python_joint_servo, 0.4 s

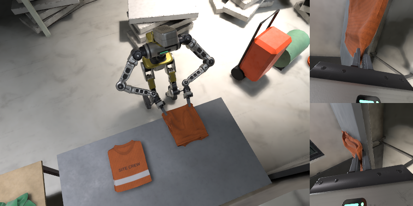R joints 34 46 -71 110 -23 -47 -1, 517 -140 814, 91 21 -36, -37 1 -93, 8. L joints 46 38 -86 108 -23 -59 6, 513 84 814, 91 -20 -36, -37 -2 -93, 8. Torso joints 375. Base. Camera 1171 -419 2430, -44 13 -89, 34 94 -4
right.servo_j([0.600, 0.809, -1.246, 1.923, -0.393, -0.827, -0.023])
right.gripper.move(0.008)
left.servo_j([0.799, 0.661, -1.508, 1.887, -0.401, -1.035, 0.107])
left.gripper.move(0.008)
torso.move(0.375)
base.move(0.000, 0.000, 0.000)

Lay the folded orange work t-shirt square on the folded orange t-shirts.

right.servo_j([0.748, 0.850, -1.260, 2.002, -0.046, -0.901, -0.180])
right.gripper.move(0.007)
left.servo_j([0.913, 0.689, -1.472, 1.967, -0.090, -1.073, -0.032])
left.gripper.move(0.005)
